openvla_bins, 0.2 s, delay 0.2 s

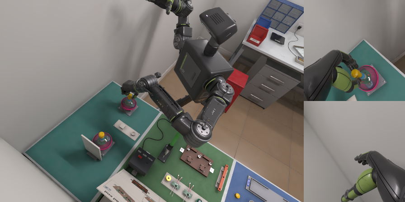R 24 -406 675, -38 66 -65, -72 -65 -24, 96, tips 15 -12 123, 21 106 124, 4 106 125, -13 107 122, -28 104 102. L -119 -32 925, -18 60 78, 75 60 -29, 28, tips 15 -26 124, 23 -69 125, 6 -68 125, -10 -41 61, -22 -40 55. Base. Camera 856, 19 -59 -79

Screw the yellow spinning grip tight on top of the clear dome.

128 128 128 128 128 128 255 128 128 128 128 128 128 128 128 128 128 128 128 128 128 128 128 128 128 142 84 70 75 128 128 128 128 128 128 128 128 128 128 128 129 128 128 128 128 128 128
